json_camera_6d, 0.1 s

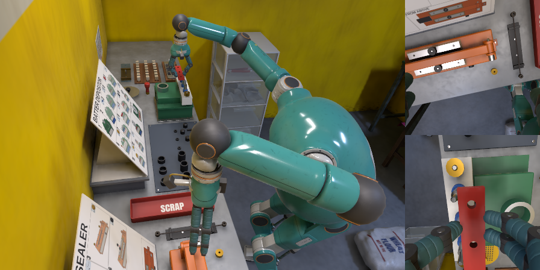R -106 -296 1387, -6 77 64, -98 9 -19, 23, tips 0 -20 145, 12 20 146, -12 20 147. L -2 188 659, -7 77 63, 8 -63 78, 126, tips 0 75 145, 12 -74 147, -12 -74 147. Base. Camera 862, 7 -77 -63
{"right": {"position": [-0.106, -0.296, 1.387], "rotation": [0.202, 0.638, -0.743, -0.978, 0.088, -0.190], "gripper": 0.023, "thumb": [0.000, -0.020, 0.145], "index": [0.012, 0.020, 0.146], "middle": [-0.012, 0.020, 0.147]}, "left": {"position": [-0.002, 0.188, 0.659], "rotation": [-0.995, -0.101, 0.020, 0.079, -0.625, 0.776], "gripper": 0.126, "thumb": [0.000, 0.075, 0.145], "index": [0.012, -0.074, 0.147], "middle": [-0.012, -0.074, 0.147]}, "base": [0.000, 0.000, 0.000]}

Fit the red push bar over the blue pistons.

{"right": {"position": [-0.101, -0.294, 1.389], "rotation": [0.201, 0.640, -0.741, -0.978, 0.086, -0.191], "gripper": 0.008, "thumb": [0.000, -0.004, 0.139], "index": [0.012, 0.008, 0.142], "middle": [-0.012, 0.006, 0.142]}, "left": {"position": [-0.002, 0.188, 0.659], "rotation": [-0.995, -0.101, 0.020, 0.079, -0.625, 0.777], "gripper": 0.126, "thumb": [0.000, 0.075, 0.145], "index": [0.012, -0.074, 0.147], "middle": [-0.012, -0.074, 0.147]}, "base": [0.000, 0.000, 0.000]}
